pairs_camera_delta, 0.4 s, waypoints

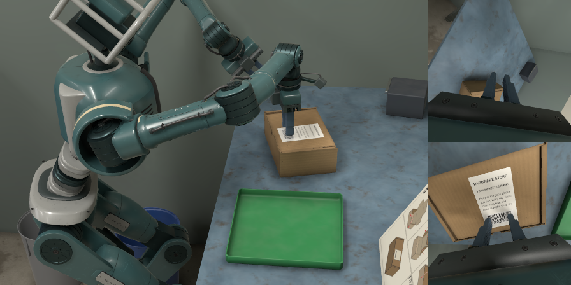R 199 -43 1923, 5 86 50, 11 50 -86, 36. L 139 -194 2072, 64 48 61, 70 -69 -19, 16. Base. Camera 1040, -4 -86 -51

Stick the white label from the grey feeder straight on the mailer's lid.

R: position x=-2 y=+8 z=+4 rotation rx=-0.1 ry=-0.1 rz=+0.2 | L: position x=+0 y=+0 z=+0 rotation rx=+0.1 ry=+0.1 rz=-0.1 | base forward=+0 left=+0 turn_left=+0.0
